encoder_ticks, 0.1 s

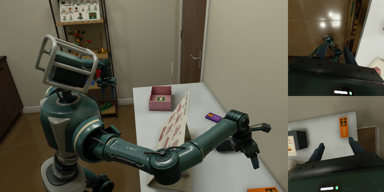R joints 131 73 -124 75 -91 77 25, 507 -584 179, 36 -18 -92, -44 -90 0, 78. L joints 127 67 -109 128 -70 93 -75, 333 259 158, 0 0 -100, 72 -70 0, 50. Torso joints 350. Base. Camera -168 -875 826, 49 72 -49, 81 -58 -5
3534,2882,637,2899,1014,2922,2338,78,3491,2808,803,3509,1251,3108,1200,50,350,0,0,2048

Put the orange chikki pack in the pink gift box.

3460,2883,630,2856,1019,2841,2335,78,3490,2808,802,3509,1251,3108,1200,50,350,0,0,2048
